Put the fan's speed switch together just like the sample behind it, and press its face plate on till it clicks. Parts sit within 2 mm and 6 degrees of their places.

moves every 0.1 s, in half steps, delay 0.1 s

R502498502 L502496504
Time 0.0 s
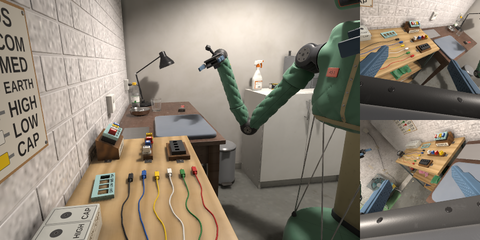C514 R539504563457523413421538549110e614606613 L564494339430530564562481576110e698557318

B503500500
B510500500
B518500500
B526500500
B533500500
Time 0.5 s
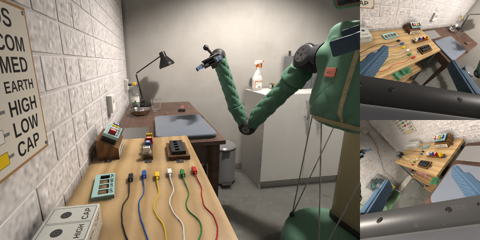C514 R534504562457523413421537549110e610605612 L559493337430530564562481576110e694557317

B536500500
B537500500
R506496506 B535500500
B530500500
B523500500
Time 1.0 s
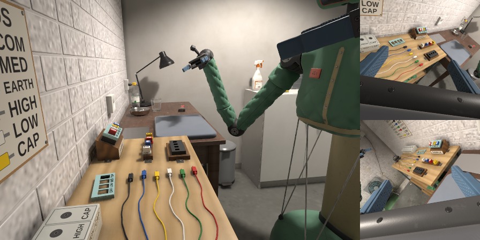C514 R513505556457523413421538549110e589606606 L538494332430530564562481576110e674557311

B515500500
B507500500
hold
hold
hold
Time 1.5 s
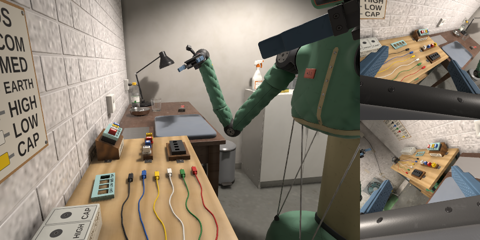C514 R511504555457523413421537549110e585605605 L536493331430530564562481576110e670557310

hold
L495504514498500498500
L490508529496502498500
L480518552492502497500
L470530575489504493500
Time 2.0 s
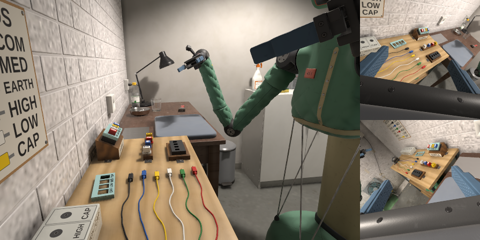C514 R510504555457523413421538549110e585606605 L532496337431534564562482576110e668556310

L463538595487506491500
L458544605485506489500e444504508
L456546608483504489500e435506511
L456548610483504489500e431506513
L456546608483504489500e425508518
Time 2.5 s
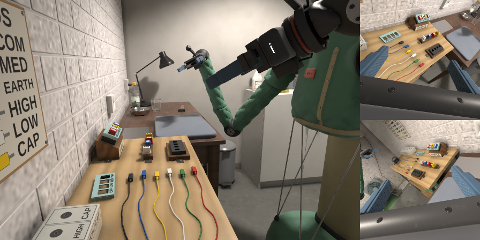C514 R510505555457523413421538549110e585606605 L521509364438549561564487576110e655556312

L454546610483506489500
L456546608485506491500
L456548606485504491500
L456548606483504489500
L456546606483504489500
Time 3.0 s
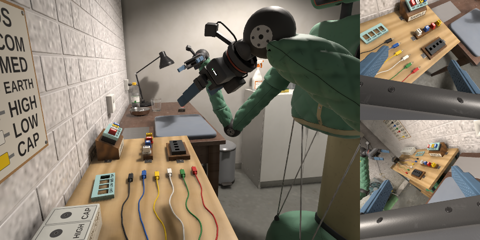C514 R510504556457523413421538549110e585606605 L508523394446564555567492574110e633558319

L458546605483502491500e406516551
L456548610483502491500
L456548608483504491500
L456546602483504491500
R504496500 L463542593485502491500
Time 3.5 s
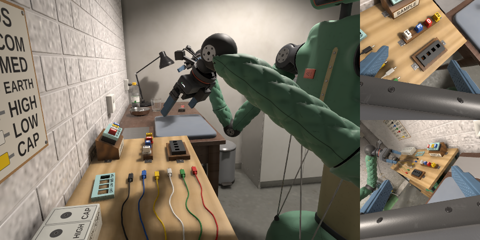C514 R510505556457523413421538549110e585606605 L496537423454576546569498573110e608560334

L468536581487502493500
L478524556492502495500
L488514533496500496500
L497502512
hold
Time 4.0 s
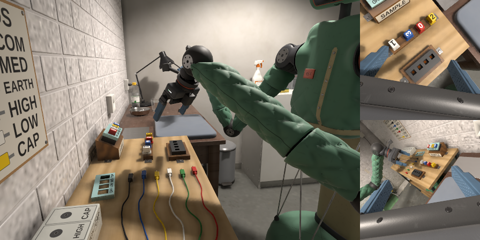C514 R510505556457523413421538549110e585605605 L490544437458581540569500572110e597560343

hold
hold
hold
L504496498
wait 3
L494500496500508500460
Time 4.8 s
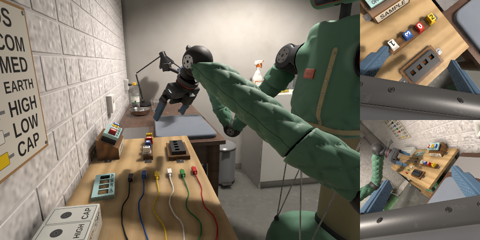C514 R510505556457523413421538549110e585606605 L490544437458581541569500572110e597560343

L483506493498518500460
L467520488498534500460e483502517
L453536486500548500460
L443550482500556500466
L440556478498558500500
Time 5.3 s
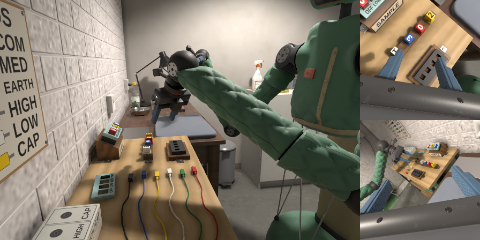C514 R510505556457523413421538549110e585605605 L481550435472582550587500549040e592559347

L448556482498552500500
L463552487500540500500
L479538492500524500500
L494520494498510502500
L500508498
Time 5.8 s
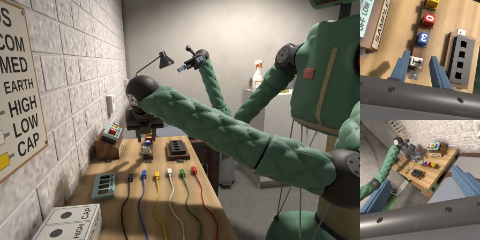C514 R510505556457523413421538549110e585605605 L470564431493582557599499514036e586557353

hold
L502498498500500500500
hold
hold
L504502500
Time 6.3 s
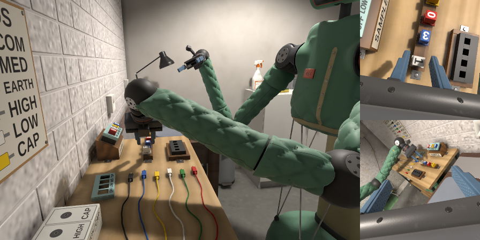C514 R510505556457523413421538549110e585605605 L470565431493582556599500513036e585557353

L504510500
L502516498
L502518498
L502514498
L504510500
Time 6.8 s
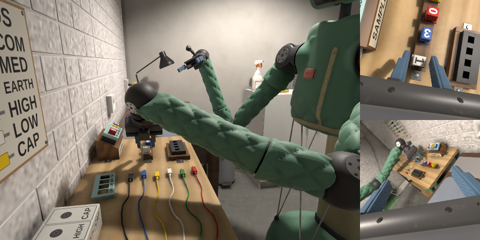C514 R510505556457523413421538549110e585605605 L470569431493582556599500513036e586559354

L504506500
hold
L502500498
L502498498500500500464
L502498500
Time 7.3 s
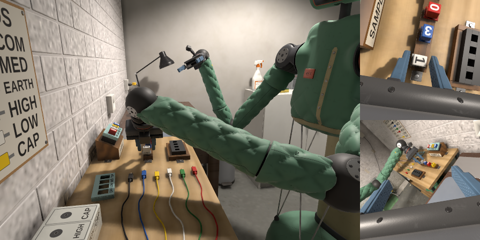C514 R510505556457523413421538549110e585605605 L470571431493582556599500513036e587560354

hold
hold
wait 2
L502484500e491502513
L502468500
L504448500500498500500
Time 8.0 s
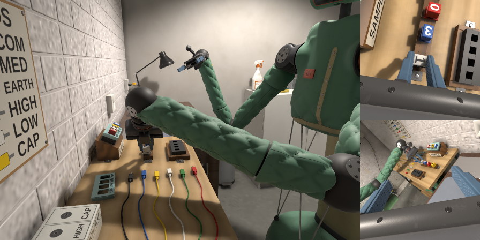C514 R510505556457523413421538549110e585605605 L470569431493582556599500513023e586559354

L504434500502494500500
L506442500502480500500
L510458501500464500500
L514478503500450502500
L516490503500440502500e531526486
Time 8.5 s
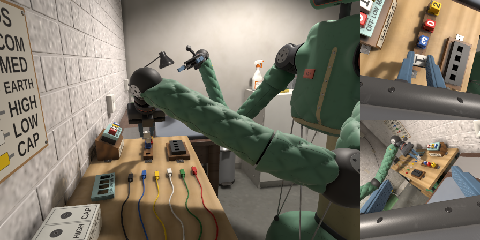C514 R510505556457523413421538549110e585605605 L471557431485582555596500528023e587556351

L516496503500434500500e527528492
L518498505500432500500
L518498503500434500500
L518500503500432500500
L518498503500434500500
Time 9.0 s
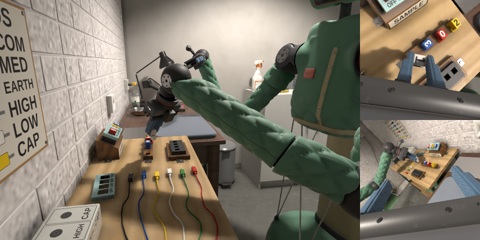C514 R510505556457523413421538549110e585605605 L476556433454582533558500581023e595563347

L520496502500432500500e490524529
L520496502500432500500
L520500502500434500500
L522500502500432500500e470498530
L522502500500432498500e463462509
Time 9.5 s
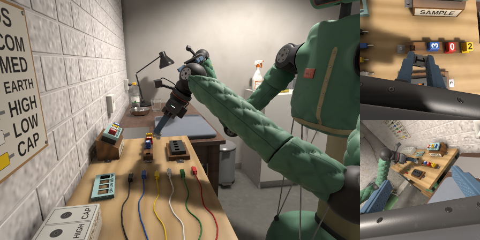C514 R510505556457523413421538549110e585605605 L481557433443582499498500600023e591566355

L522502502500434498500e456434497
L524504502500432500500e452424498
L524506502502434500500e450428508
L524506502502434498500e449430516
L522504502500438498500e453436520
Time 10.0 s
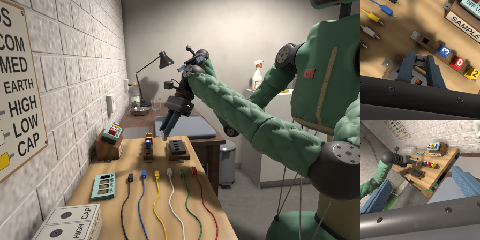C514 R510505556457523413421538549110e585605605 L486558434455582465439500579023e579547355

L520504504500444500500e455422513
L520504504502448500500e454388505
L522502502502444500500e454368507
L524502502502442500500e457372519
L526504504502438500500e460390531
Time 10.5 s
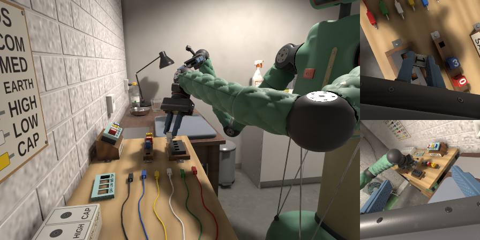C514 R510505556457523413421538549110e585605605 L492561435479582447407500537023e568517357

L524504504502436500500e465410537
L521506506502444500500e472436534
L516504505502460500500e482456525
Re498500498 L512500501502476500500e487468519
L508500499500490500500e491482513
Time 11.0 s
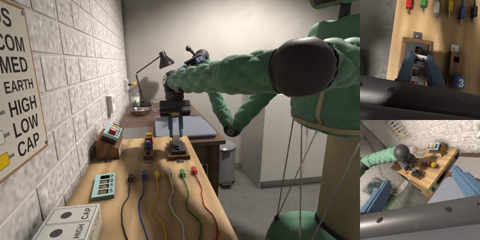C514 R510505556457523413421538549110e585605605 L497563436506582443401500490023e562499363

L504498500500496500500e493496511
hold
hold
hold
L502502498e496496506
Re502500496 L504506498e495488508
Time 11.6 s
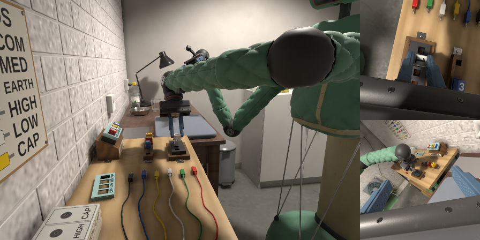C514 R510505556457523413421538549110e586605605 L497563436508582444401500487023e562497363

L504506498e493484513
L502508500e493488513
L502510500e493490513
L502512500e493490513
L502514500e493492513
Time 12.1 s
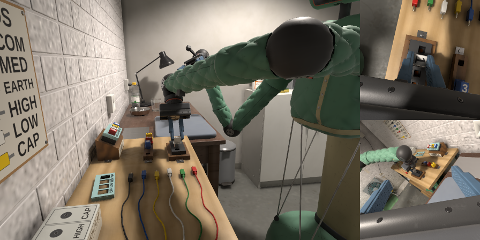C514 R510505556457523413421538549110e585605605 L497566436508582443401500487023e561492365

L500510500e491488517
L502508500e493486515
L502504500e493486515
hold
hold
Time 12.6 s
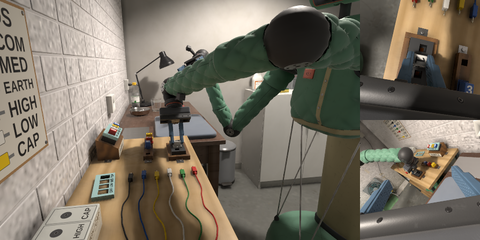C514 R510504556457523413421538549110e585605605 L497569436508582444401500487023e561487367

hold
L502500498500500500514
hold
hold
hold
hold
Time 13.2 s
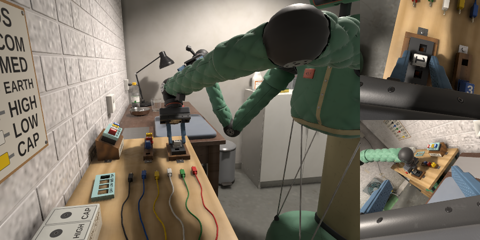C514 R510505556457523413421538549110e585605605 L497569436508582443401500487037e560487367

L504496500
hold
hold
hold
L502484498e497488508
L502472498e497468512
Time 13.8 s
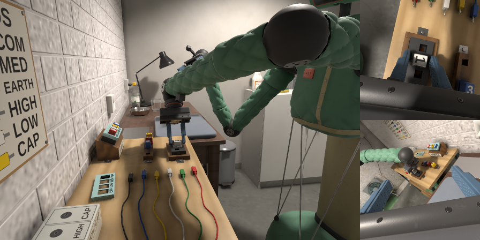C514 R510505556457523413421538549110e585605605 L497568436508582443401500487037e561486367

L500462500500502500500e497452516
L498462502502508500500e498440522
L490470501500522500500e498440524
L480488504500534500500e497468518
L468496504500548500500
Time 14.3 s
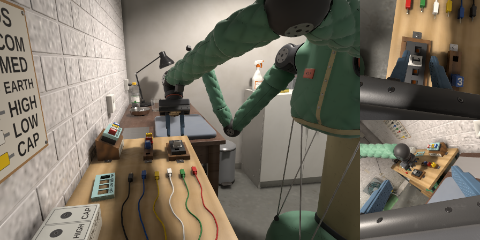C514 R510504556457523413421538549110e585605605 L494561437499582443400500502037e561470370

L462498505500560500500
L460496505500564502500e507508483
L460496507502566502500e508516477
L463498509502566500500e510512477
L461498509500566502500e512508477
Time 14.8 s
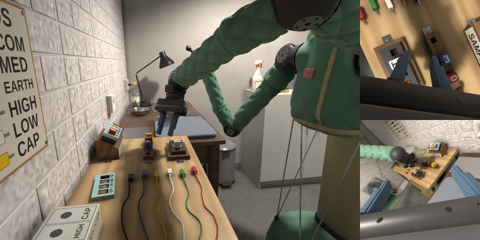C514 R510504556457523413421538549110e585605605 L483561439468582454419500558037e565470365

L461502509500566502500e512504479
L463504509500564500500
L463506509500566500500
L465508509502562502500
L470508506502554502500e510518479
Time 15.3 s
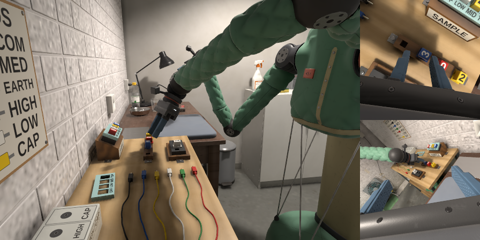C514 R510505556457523413421538549110e585605605 L472563442447582481466500594037e570471357

L478506506500542500500
L488502503500524500500
L496500502502510502500
L500498500
L502498498500500500500
